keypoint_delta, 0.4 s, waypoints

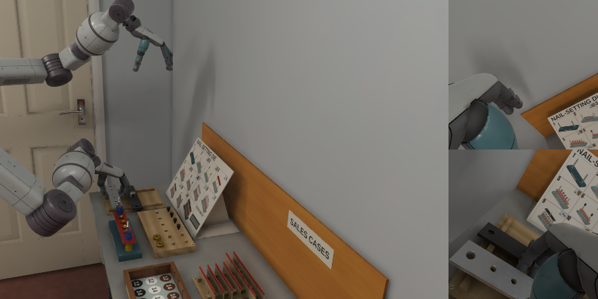R -439 843 1717, 3 100 1, 93 -4 36, 38, tips 21 29 153, 34 88 155, 9 88 154. L -279 300 1807, 0 100 0, -89 0 -45, 119, tips 22 14 152, 30 -130 154, 6 -130 154. Base. Camera 888, 2 34 94, 100 -5 0

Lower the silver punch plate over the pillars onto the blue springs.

R511416467513499505486500495t502522495i499489498m499490496 L500501500 B500500500
